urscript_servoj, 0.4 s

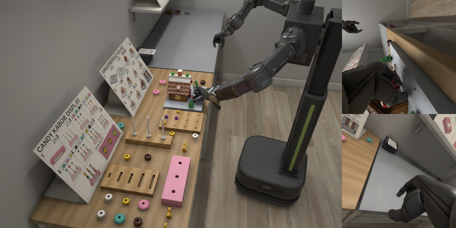R joints 98 38 -110 120 50 -81 105, 500 -116 163, 0 0 -100, 97 -26 0, 20, tips 13 17 105, 13 62 106, 5 36 62, -8 34 56, -18 33 50. L joints 70 74 -114 104 -84 -13 93, 505 318 34, 78 16 -61, -20 98 -1, 7, tips 13 -25 105, 13 -51 105, 6 -37 55, -9 -35 49, -18 -34 45. Torso joints 739. Base. Camera 79 1582 969, 32 -72 -62, -92 -40 -1
servoj([1.7019, 0.6576, -1.9166, 2.0858, 0.8796, -1.4078, 1.8275]) # right
rq_move(192) # right
set_thumb([0.013, 0.017, 0.105]) # right
set_index([0.013, 0.062, 0.106]) # right
set_middle([0.005, 0.036, 0.062]) # right
set_ring([-0.008, 0.034, 0.056]) # right
set_little([-0.018, 0.033, 0.050]) # right
servoj([1.2133, 1.2954, -1.9950, 1.8118, -1.4730, -0.2239, 1.6284]) # left
rq_move(233) # left
set_thumb([0.013, -0.025, 0.105]) # left
set_index([0.013, -0.051, 0.105]) # left
set_middle([0.006, -0.037, 0.055]) # left
set_ring([-0.009, -0.035, 0.049]) # left
set_little([-0.018, -0.034, 0.045]) # left
set_torso([0.739])
set_base([0.000, 0.000, 0.0000])

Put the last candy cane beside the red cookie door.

servoj([1.7018, 0.6576, -1.9168, 2.0861, 0.8786, -1.4079, 1.8280]) # right
rq_move(190) # right
servoj([1.2113, 1.2929, -1.9955, 1.8093, -1.4741, -0.2261, 1.6298]) # left
rq_move(231) # left
set_thumb([0.013, -0.024, 0.105]) # left
set_index([0.013, -0.052, 0.105]) # left
set_middle([0.006, -0.038, 0.055]) # left
set_little([-0.017, -0.034, 0.045]) # left
